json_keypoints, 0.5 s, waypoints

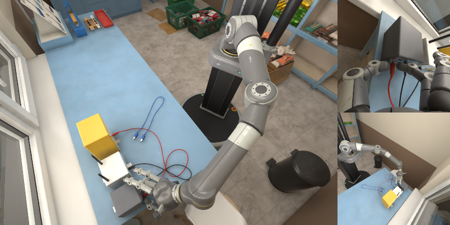R 881 -20 796, 40 -67 -63, -34 -75 57, 15, tips 0 -21 158, 30 106 170, 0 17 160, -30 107 170. Camera 896 117 1561, -46 -30 -84, -53 85 0
{"arm": {"points": [833.6, 59.7, 871.4, 887.3, -7.2, 785.6, 875.2, -33.3, 805.7], "thumb": [0.0, -20.9, 158.3], "index": [30.3, 106.3, 170.2], "middle": [0.0, 17.5, 160.3], "ring": [-30.3, 107.3, 169.7]}}

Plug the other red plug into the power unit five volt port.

{"arm": {"points": [820.2, 62.2, 863.1, 876.2, -4.5, 778.7, 863.7, -31.1, 799.0], "thumb": [0.0, -20.0, 157.8], "index": [30.3, 124.1, 157.4], "middle": [0.0, 18.1, 160.3], "ring": [-30.3, 123.5, 157.3]}}
